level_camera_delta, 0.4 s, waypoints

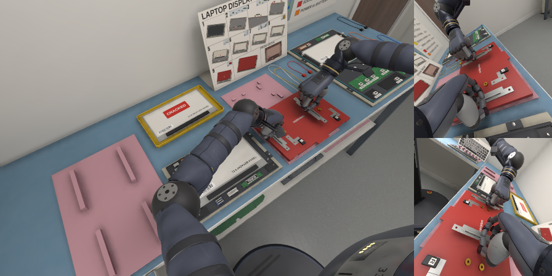R 342 612 547, -1 99 -15, -89 -7 -44, 0, tips 18 39 106, 20 53 107, 7 45 62, -10 43 56, -22 42 51. L 197 632 450, 14 99 -5, -74 7 -67, 0, tips 18 -39 106, 19 -54 107, 7 -43 67, -10 -40 60, -21 -39 54. Base. Camera 634, -4 82 58, 100 5 0

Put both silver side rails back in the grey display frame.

R500500500t501511493i501489493m500500500r500500500l500500501 L500494501500500500501t502488492i503511493m500499497r500499497l500499498 B500500500
